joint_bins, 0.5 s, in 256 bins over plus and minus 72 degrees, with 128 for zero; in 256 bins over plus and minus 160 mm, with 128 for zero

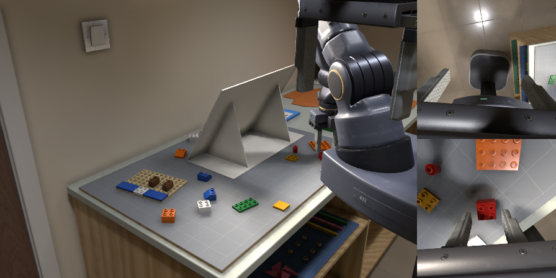R joints 114 30 -17 128 72 21 -80, -115 -417 54, 0 0 -100, -91 42 0, 45. L joints -31 28 -1 67 -17 94 30, 468 72 454, 0 0 -100, 0 -100 0, 110. Torso joints 574. Base. Camera 812 327 577, -50 -77 -39, -83 56 -3

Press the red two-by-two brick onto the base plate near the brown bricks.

126 137 127 125 147 128 111 105 128 128 128 128 128 128 128 255 128 128 128 128
